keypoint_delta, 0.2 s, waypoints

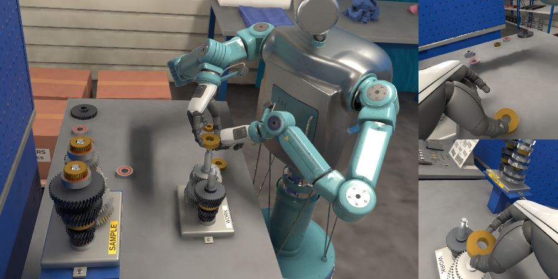R 61 644 946, 31 91 -28, -68 0 -74, 29, tips 16 17 124, 16 76 125, 6 45 63. L 123 786 1108, -14 87 48, 98 5 21, 39, tips 15 -10 124, 15 -84 126, 6 -44 74. Base. Camera 879, 5 57 82, 100 -10 0

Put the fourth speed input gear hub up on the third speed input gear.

R503502497490500489510500511t503526494i503474493m500499501 L493536520506504494498507486t500500500i500500500m500500500 B500500500
